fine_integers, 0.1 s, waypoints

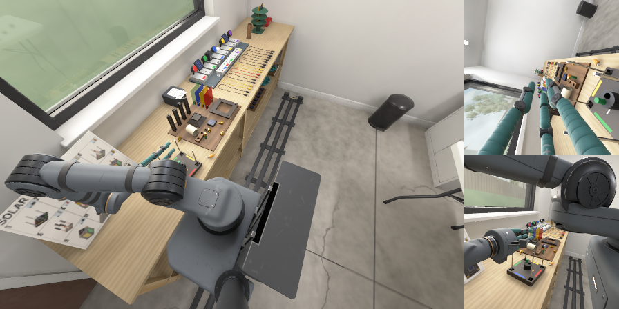R 408 -155 215, -13 -99 -4, -84 13 -53, 28. Base. Camera -31 107 841, 23 -48 -85, -90 -43 0
40755,-15457,21526,7820,-16673,14944,2819,0,0,0

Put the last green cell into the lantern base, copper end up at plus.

40528,-17777,24026,6121,-19539,15653,2819,16,25,-9
